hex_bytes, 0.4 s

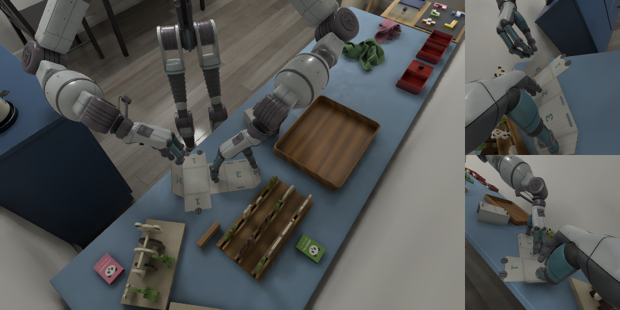R -190 734 486, 32 95 -5, 90 -32 -30, 13, tips 21 41 153, 30 74 155, 6 75 155. L 10 799 472, 5 97 -24, 95 2 30, 119, tips 22 14 152, 30 -129 154, 6 -130 155. Base. Camera 1631, 0 83 56, 100 0 0

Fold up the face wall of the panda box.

8E38957FB9436FFABDE3480080080080080080080080080082F8208A980080080009E800800800800800800800800800800800800
